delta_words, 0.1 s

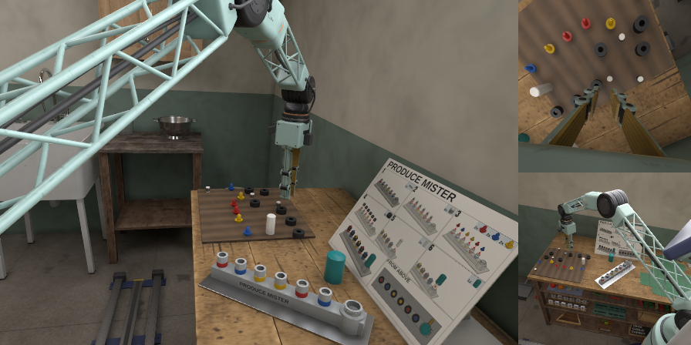R 125 430 1067, -1 100 -2, 45 2 89, 30. Base. Camera 1374, 2 33 94, 100 -6 0

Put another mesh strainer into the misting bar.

R right 1 down 8 away 53 tipaway 1 B500500500
